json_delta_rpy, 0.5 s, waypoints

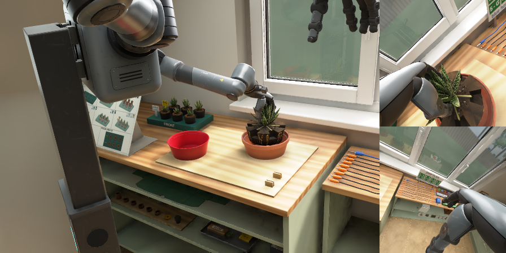R 384 -449 1379, 0 0 -100, 100 0 0, 96, tips 17 -13 122, 29 106 123, 6 107 125, -18 107 121. L 621 123 953, -2 -1 -100, -94 -33 2, 51, tips 16 -15 123, 27 -80 125, 6 -87 125, -15 -78 121. Base. Camera -189 -998 1520, 37 84 -39, 89 -44 -10

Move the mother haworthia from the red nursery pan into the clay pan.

{"right": {"position": {"x": -1.2, "y": -0.4, "z": -0.1}, "rotation": {"roll": 0.0, "pitch": 0.1, "yaw": -0.3}, "thumb": {"thumb_x": 0.0, "thumb_y": 0.1, "thumb_z": 0.0}, "index": {"index_x": 0.0, "index_y": -0.1, "index_z": 0.0}, "middle": {"middle_x": 0.0, "middle_y": -0.1, "middle_z": 0.0}, "ring": {"ring_x": 0.0, "ring_y": -0.1, "ring_z": 0.0}}, "left": {"position": {"x": -0.8, "y": 1.8, "z": -39.2}, "rotation": {"roll": 0.2, "pitch": -0.2, "yaw": 0.1}, "grip": 0.38, "thumb": {"thumb_x": -0.7, "thumb_y": -11.0, "thumb_z": -1.0}, "index": {"index_x": -1.0, "index_y": 14.2, "index_z": -2.1}, "middle": {"middle_x": 0.0, "middle_y": 3.7, "middle_z": -0.4}, "ring": {"ring_x": -0.4, "ring_y": -0.3, "ring_z": 0.0}}, "base": {"forward": 0.0, "left": 0.1, "turn_left": 0.0}}
